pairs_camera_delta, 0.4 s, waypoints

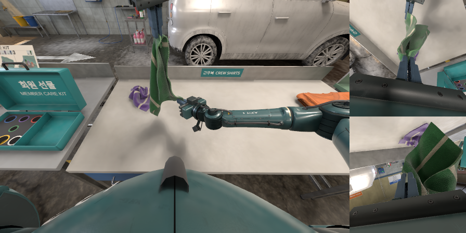R 26 -75 585, -54 -40 74, -83 42 -37, 3. L -54 -255 367, 0 44 90, -79 55 -27, 4. Base. Head 0 48. Camera 1391, 0 -67 -74

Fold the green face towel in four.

R: position x=+11 y=-6 z=-7 rotation rx=-1.3 ry=-4.6 rz=-6.5 grip=-3 | L: position x=-7 y=+3 z=+5 rotation rx=+0.0 ry=+5.5 rz=+11.7 grip=-4 | base forward=+0 left=+0 turn_left=+0.0 | head pan=-0.1 tilt=+0.0
